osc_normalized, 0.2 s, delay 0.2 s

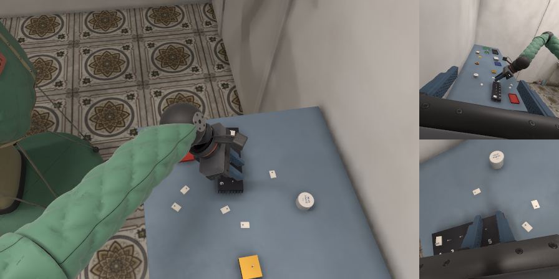R 704 -397 70, 59 -14 -80, -24 -97 0, 26. L 829 -4 312, -6 -100 -7, -100 7 -3, 110. Camera 544 -732 778, 13 51 -85, 98 -17 5

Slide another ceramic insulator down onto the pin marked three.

[-0.020, -0.247, -0.054, -0.004, -0.016, 0.036, 0.53, 0.000, 0.001, 0.000, 0.000, 0.000, 0.000, -1.00]
